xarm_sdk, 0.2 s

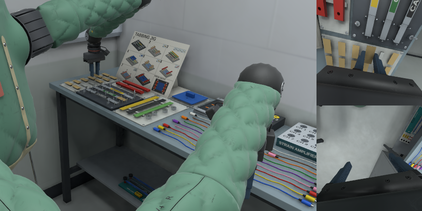R 721 -6 1073, 0 0 -100, 0 100 0, 110. L -14 1049 895, 0 1 -100, -55 -84 -1, 24. Base. Camera 637 -671 1500, -15 91 -39, 98 19 5
right.set_servo_cartesian([720.9, -6.5, 1072.5, -180.0, -0.1, 180.0])
right.set_gripper_position(850)
left.set_servo_cartesian([-14.3, 1048.8, 895.5, -179.5, 0.1, -33.0])
left.set_gripper_position(186)
base.move(0.0, 0.0, 0.0)

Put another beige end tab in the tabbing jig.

right.set_servo_cartesian([721.5, -6.8, 1072.1, -180.0, -0.1, 180.0])
left.set_servo_cartesian([27.5, 1024.3, 908.2, -179.9, -0.2, -32.5])
left.set_gripper_position(141)
